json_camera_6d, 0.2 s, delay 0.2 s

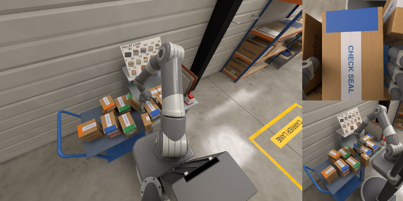R -11 50 987, 30 72 63, -87 48 -13, 130, tips 0 -78 176, 30 76 178, 0 76 178, -30 75 178. Base. Camera 1002, 0 -57 -82
{"arm": {"position": [-0.011, 0.050, 0.987], "rotation": [0.390, 0.510, -0.767, -0.870, 0.477, -0.126], "gripper": 0.130, "thumb": [0.000, -0.078, 0.176], "index": [0.030, 0.076, 0.178], "middle": [0.000, 0.076, 0.178], "ring": [-0.030, 0.075, 0.178]}, "base": [0.000, 0.000, 0.000]}

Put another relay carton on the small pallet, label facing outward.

{"arm": {"position": [-0.010, 0.054, 0.980], "rotation": [0.434, 0.709, -0.556, -0.855, 0.519, -0.007], "gripper": 0.130, "thumb": [0.000, -0.078, 0.176], "index": [0.030, 0.076, 0.178], "middle": [0.000, 0.076, 0.178], "ring": [-0.030, 0.075, 0.178]}, "base": [0.000, 0.000, 0.000]}
